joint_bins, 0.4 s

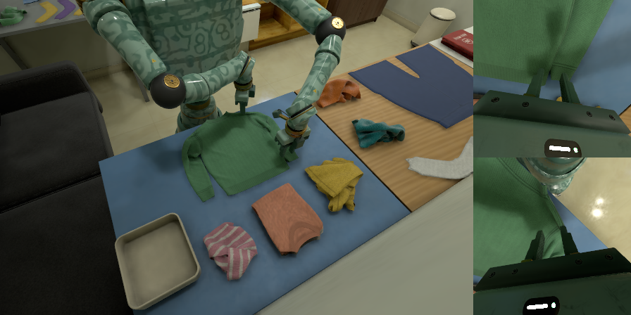R joints 70 -10 -107 97 91 -90 85, 227 128 66, -5 9 -99, -82 57 9, 32. L joints 73 33 -97 84 97 -83 79, 484 178 43, 0 -1 -100, 0 100 -1, 33. Torso joints 383. Base. Camera 843 -227 746, -49 26 -83, 45 89 2

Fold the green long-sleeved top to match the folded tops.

117 105 123 92 85 140 135 85 127 136 130 126 130 129 117 76 128 128 128 128
